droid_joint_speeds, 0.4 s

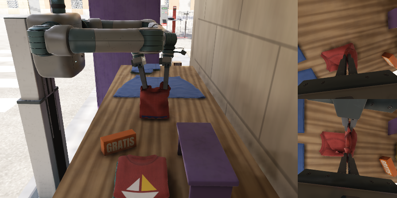R joints 91 3 -97 114 -100 98 117, 469 49 168, 22 -19 -96, -11 -98 17, 6. L joints 90 27 -95 101 95 -75 -114, 584 46 168, -5 -19 -98, -11 -97 19, 7. Torso joints 741. Base. Camera 527 -1159 593, -3 92 -38, 100 3 1

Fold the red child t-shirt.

[-0.08, -0.40, -0.12, -0.49, 0.00, 0.02, -0.09, 0.95, -0.13, 0.34, -0.03, 0.07, 0.00, 0.19, -0.31, 0.94, -0.005, 0.000, 0.000, 0.000]
